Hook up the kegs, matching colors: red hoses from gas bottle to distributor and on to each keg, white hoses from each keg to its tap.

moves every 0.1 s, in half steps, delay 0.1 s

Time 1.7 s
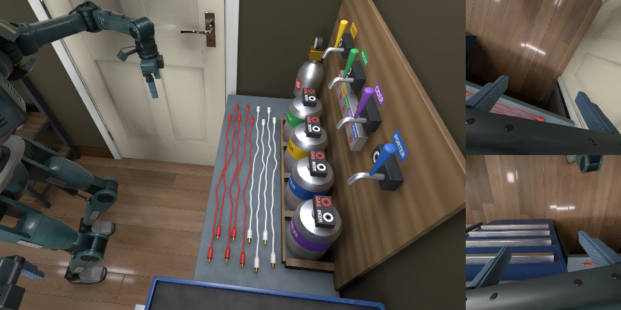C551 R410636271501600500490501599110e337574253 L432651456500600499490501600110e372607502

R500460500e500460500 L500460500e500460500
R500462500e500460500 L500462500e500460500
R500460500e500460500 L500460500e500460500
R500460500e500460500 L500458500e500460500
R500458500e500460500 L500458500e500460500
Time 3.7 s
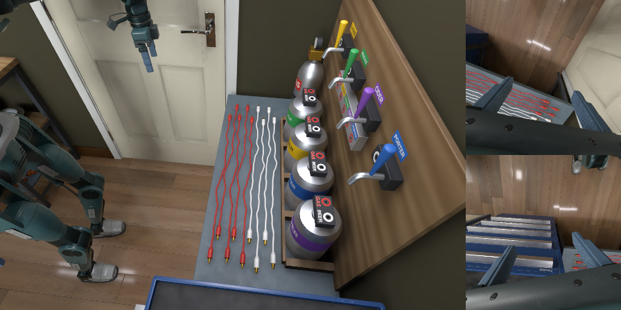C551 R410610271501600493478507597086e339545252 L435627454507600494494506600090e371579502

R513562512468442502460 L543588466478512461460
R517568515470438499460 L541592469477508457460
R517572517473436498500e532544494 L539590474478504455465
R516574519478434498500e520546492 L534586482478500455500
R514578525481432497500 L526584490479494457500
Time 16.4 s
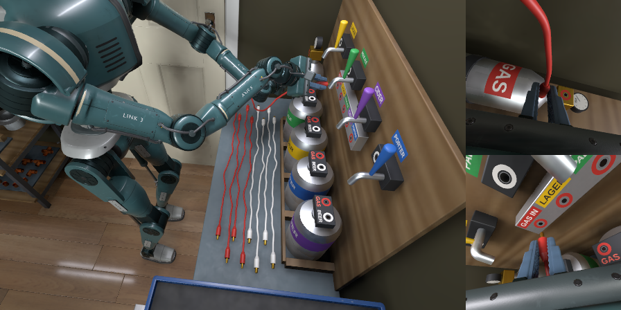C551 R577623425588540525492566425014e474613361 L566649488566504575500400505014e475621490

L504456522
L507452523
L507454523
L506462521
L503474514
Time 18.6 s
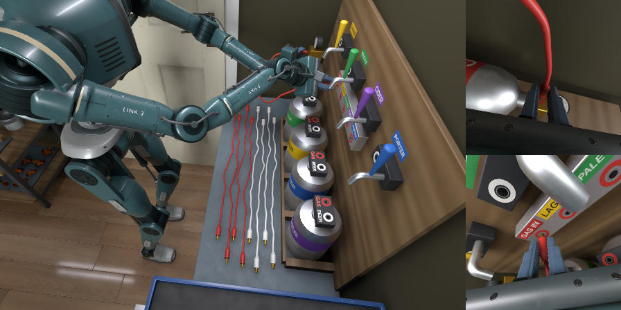C551 R583623424587541527492566426014e476608363 L573635494565504576500400505014e478614494

L502500495
hold
L502500495
L502500495
L502500495
L507500495
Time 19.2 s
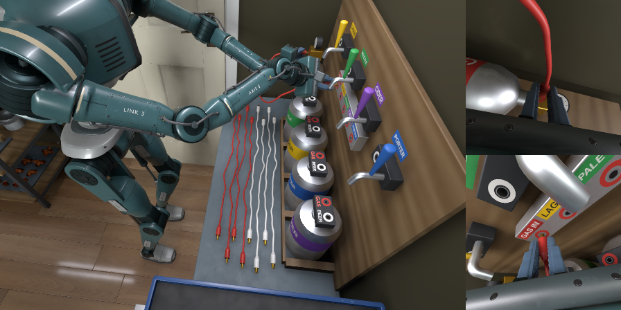C551 R583623424587540527492567426014e476608363 L573635493566504575500400505014e478614495

L509500494500500500500
L509500496
hold
L507498495
hold
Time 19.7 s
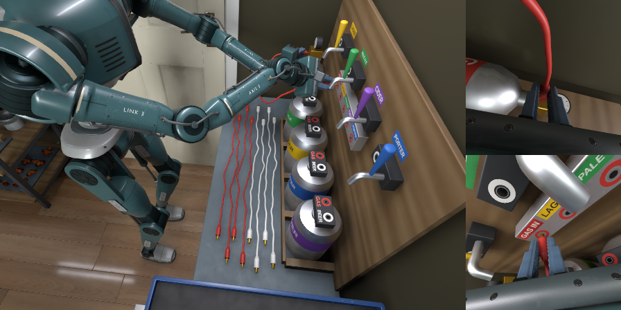C551 R583623424587540527492566426014e476608363 L574635494565504576501400505014e478614494

hold
R515502494499502498500 L515498494500504500500
R522502491 L524500495499506498500
R532502488499504496500 L530498495499508498500
R535504486 L534498493499510498500
R540506482499506496500 L537498490499510498500
R543506479 L541496488499512498500
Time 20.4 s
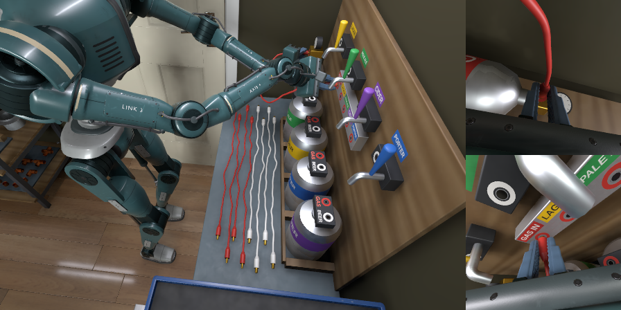C551 R584623424588540526492566426014e477606365 L575635494566505575501400505014e479614492

R543506479 L541496488
R538506481 L537496490
R523504487499504496500 L521498494501504497500
R512502493499502498500 L511498496501502497500
R507500495499500498500 L506500498502500499500
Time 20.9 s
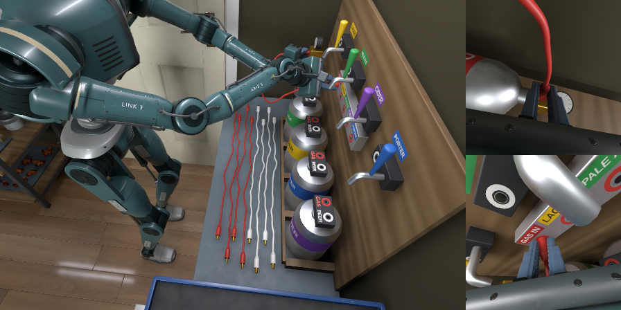C551 R585623424588540526492566426014e477605365 L576635493567505574501400506014e480613492

R504500499 L504500499502498499500
R504500499500500500500 L504500499
R503500497
hold
hold
L500500500
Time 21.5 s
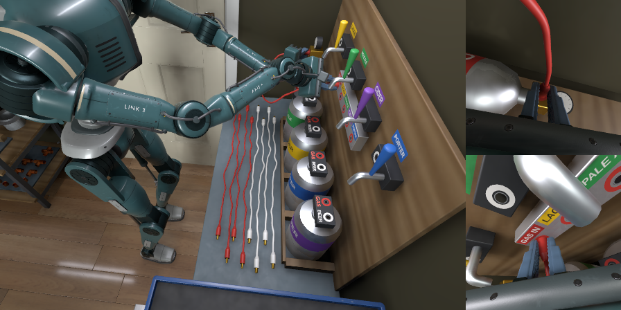C551 R585623424588540526492566426014e477606365 L576635493566504575501400505014e480614492

L500500500
hold
hold
R501500497499500498514 L500500500500500500514
hold
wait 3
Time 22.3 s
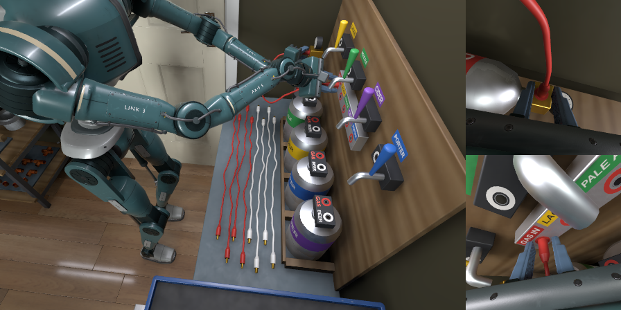C551 R585623424588540526492566425028e477606364 L576635493566504575501400505028e479614492

R492498501 L494500496
R482494498 L487498488
R465488492 L474496478
R447482484 L464492469
R430482480 L456488464501500497500
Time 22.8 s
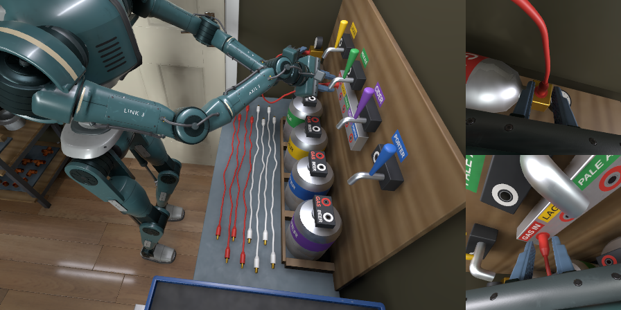C551 R581622423588540526492566425028e476610361 L574635491566504575501400505028e478614493

R420482477 L451482461505502496500
R416490477501502502500 L449478462513502489500
R414496473501506504500 L446476465519504484500
R414504471500512506500 L446474465526502483500
R413510470502516510500 L444474466531500490500
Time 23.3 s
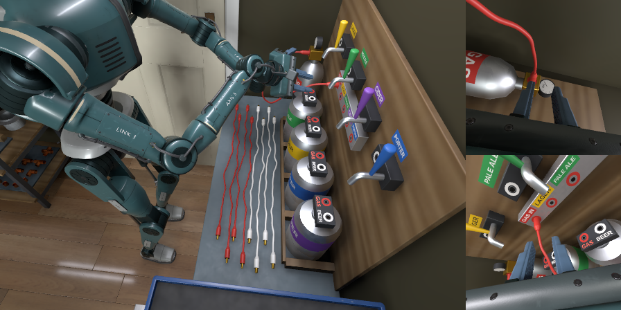C551 R561618417588540524490566426028e468622349 L561630481567494574494400497028e475617496

R414516467503520512500 L444482466529496504500e483518500
R417522464501524513500 L443492469527494520500e473530498
R417526464501526514500e457536506 L444508472520494529500e466536496
R419530463501526514500e455534507 L446522476513494534500e461540494
R423538461500524515500e456532502 L450536483512494536500e455542490
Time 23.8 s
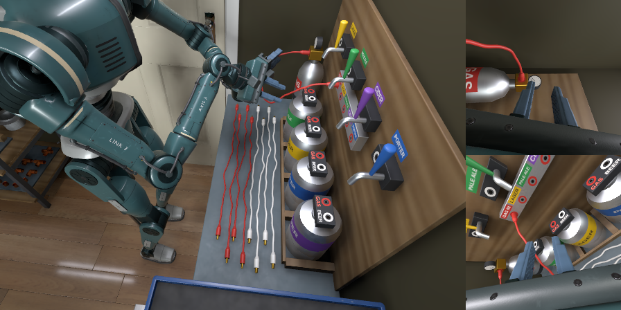C551 R538622408587549509470565430028e458632346 L545627473567482572502404473028e469623496

R424544459498524516500 L454546488510494537500e453542488
R429550457498524518500 L457554495508496538500e450542487
R433556455498524518500 L461558498506496538500e446540487
R439562455497524519500 L464562501506496538500e445538485
R444566455497522519500 L465564503506498536500e444534483
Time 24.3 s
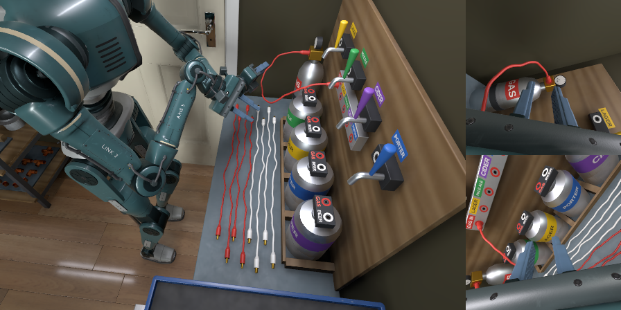C551 R519634397579561491447559439028e446639345 L533639470568499574535413466028e456634493

R452572454495522519500 L466564507506498536500e441532482
R457574455494522517500 L466564507504498537500e443530479
R462576453492520518500 L469564508504498537500e449524479
R466578451493518520500 L468566511505498539500e461516487
R471576449490518519500 L468564511505500539500
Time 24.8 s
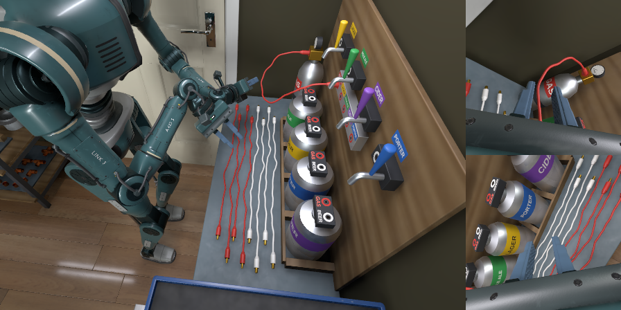C551 R506653385564572474427546449028e434644341 L524656472563518575563431464028e441642488

R473578448488518520500 L468564512504500537500
R475576447488518520500 L469564514504500537500
R474574446488518520500 L469566514504498537500
R476572443488518518500 L470564516505500539500
R475570441488516518500 L471562518503500540500
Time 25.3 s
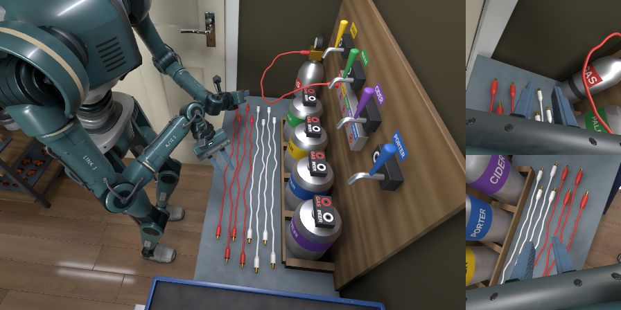C551 R499673371545578457413527459028e428645338 L516674475553536577583459462028e436643488

R476568439486516518500 L470562522502500538500
R475564437485516517500 L470562522502500538500
R476560439485514517500 L473558525503502535500
R479552442487514516500 L478552526503502529500
R484538455489512511500 L482540524502500521500
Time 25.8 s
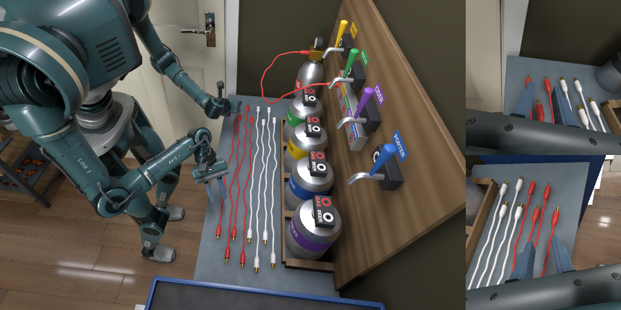C551 R492691354525577442405508470028e424646335 L508690481539550578591490460028e434643489

R488526470492508507500 L488526520501500513500
R493514483495504504500 L495514510
hold
hold
hold
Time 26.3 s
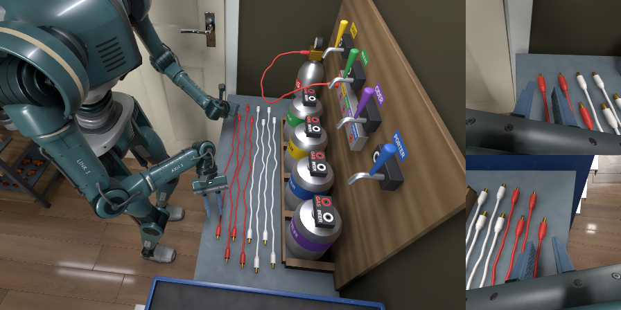C551 R490697347516575435403500476028e424646334 L505696485534553578592500460028e433643490

hold
hold
R501498502
L502500499
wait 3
R505508485 L507508512500504500500
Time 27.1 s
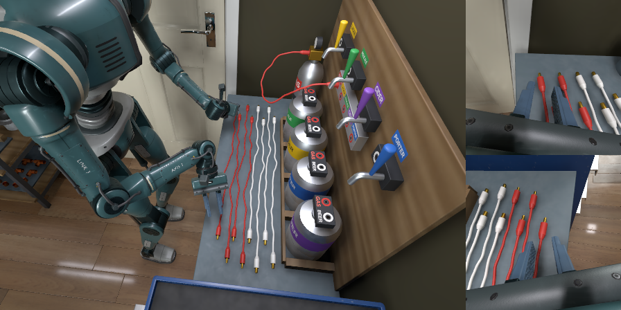C551 R490697347516575435403500476028e424646335 L505696485534553578592500460028e433643490

R509516469 L515520526500510500500
R513528452 L520534540500514500500
R515536449 L522542541498514501500
R511538461 L516542530498510501500
R505534481 L510536513500506500500
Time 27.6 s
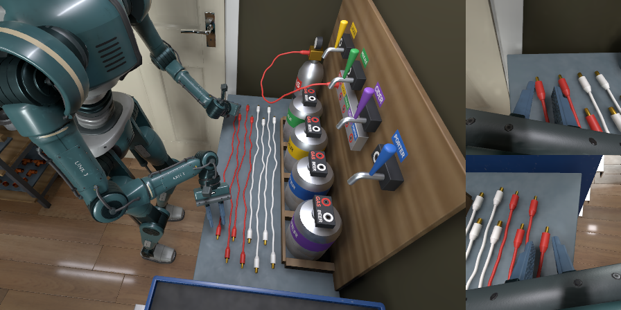C551 R493702339516575435403500476028e425645331 L509703492540553575588500453028e434641494

R502526495 L503526503
R500518500498500501500 L501516502
L500508500
hold
R498504501503500501500
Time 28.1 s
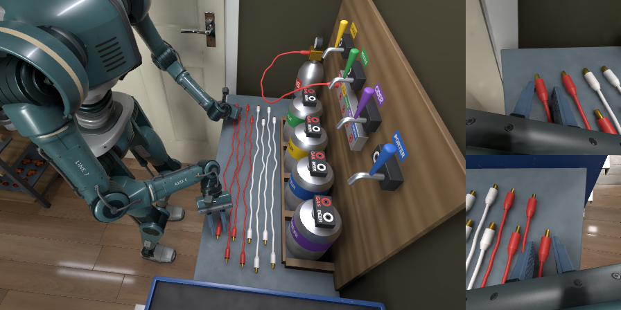C551 R493708336516574434403500476028e426645332 L510708494542553574587500450028e435642492

R498504501503500501472
hold
hold
R500504500
L500506500498500501471
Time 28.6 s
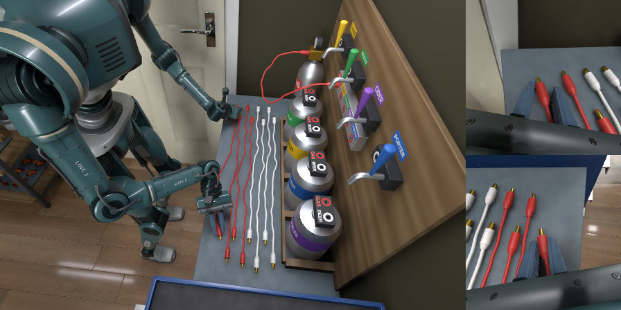C551 R493708336516574435403500476014e426645331 L510708494542553574587500450028e435642492

hold
hold
hold
hold
hold
R501496502 L500496496
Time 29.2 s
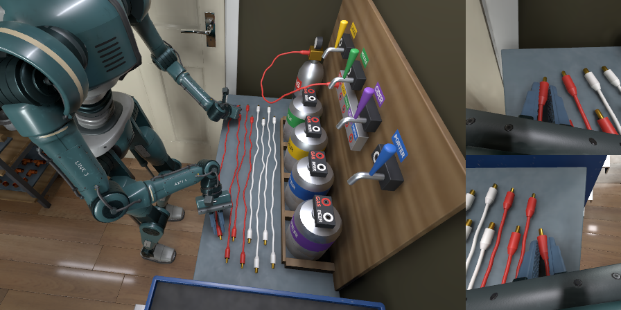C551 R493708336516574435403500476014e426645331 L510708494542553574587500450014e435642492

R501482504 L500484489
R503460507501500497500 L499460481500502500500
R504444511506502493500 L498442468499504498500
R510430515513504489500 L500430451496508495500
R514424518519506484500 L501426437493512494500
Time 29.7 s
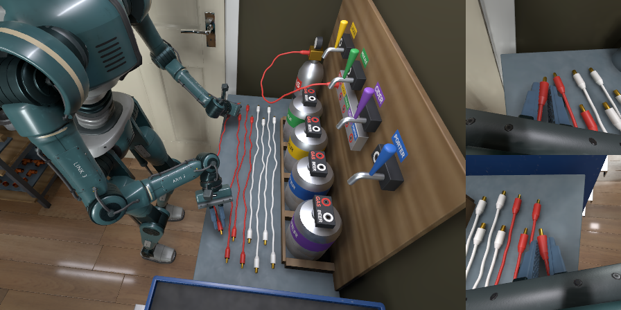C551 R494699338518576438403504477014e425644330 L510699488544554572586499448014e434641494

R516420519524508480500 L500422429490516491500
R517420521527508476500 L501422426489520489500
R519422521527506476500 L502422424489522489500
R521422520528506478500 L504424423489522489500
R523420521530506478500 L505422425489522489500
